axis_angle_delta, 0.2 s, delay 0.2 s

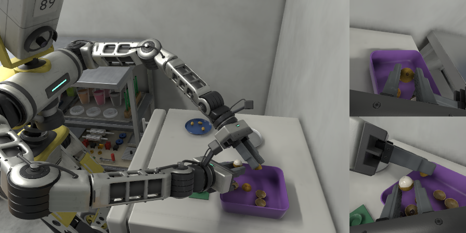R 668 -77 925, 59 72 -37, 80 -57 16, 24. L 718 -64 945, 69 -55 -47, -44 -84 32, 25. Base. Camera 651 -635 1467, -22 80 -56, 97 24 -3

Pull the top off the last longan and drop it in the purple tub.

right position: 0.0 0.0 0.0; gripper: 2.0
left position: 0.0 0.0 0.0; rotation: 0.90 0.25 -0.36 0.1; gripper: 4.0
